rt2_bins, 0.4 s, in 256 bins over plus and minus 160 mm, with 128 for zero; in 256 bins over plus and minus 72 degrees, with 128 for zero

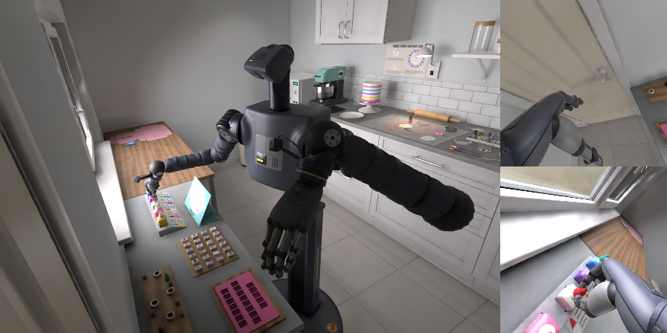R 262 -683 114, 0 0 -100, -5 -100 0, 7, tips 16 31 124, 16 59 126, 7 45 62, -10 43 56, -22 41 51. L 465 324 474, 0 0 -100, -100 0 0, 96, tips 15 12 123, 21 -106 124, 4 -106 125, -13 -107 122, -28 -104 102. Base. Camera 809 578 860, -64 -63 -44, -67 74 -7

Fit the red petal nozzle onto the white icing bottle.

0 128 128 143 128 128 137 209 128 121 128 128 138 128 128 128 130 128 127 130 128 127 129 128 128 128 128 128 128 0 128 128 128 128 128 128 128 128 128 128 128 128 128 128 128 128 128 128
